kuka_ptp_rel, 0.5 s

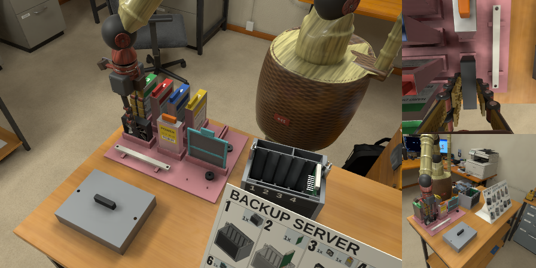R joints 28 30 28 78 1 43 -133, 601 -302 105, 0 0 -100, 97 25 0, 24. Torso joints 248. Camera 991 269 737, -54 -43 -72, -64 77 2

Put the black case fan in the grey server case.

PTP_REL {A1 -0.06, A2 -2.34, A3 -1.14, A4 0.58, A5 -0.03, A6 2.91, A7 0.09}
GRIP(0.3)
